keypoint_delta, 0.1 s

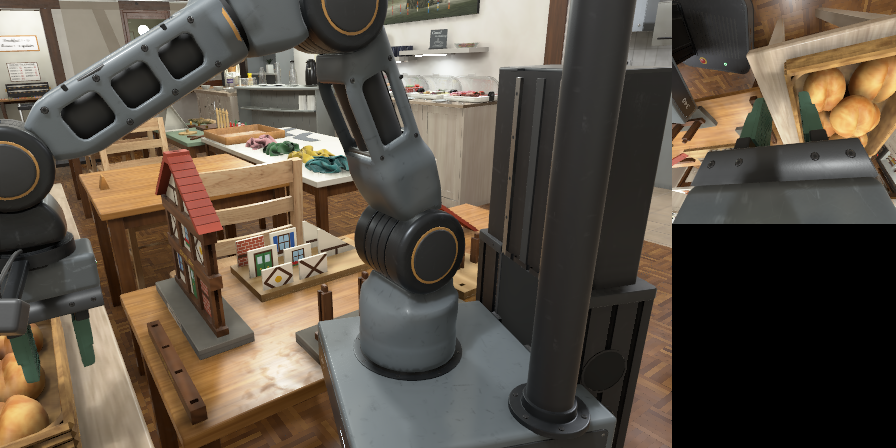R -280 263 395, 0 100 0, -86 0 -51, 36. Base. Camera 521, -1 33 94, 100 4 0

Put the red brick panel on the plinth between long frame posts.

R502482529504500491495500509 B500500500
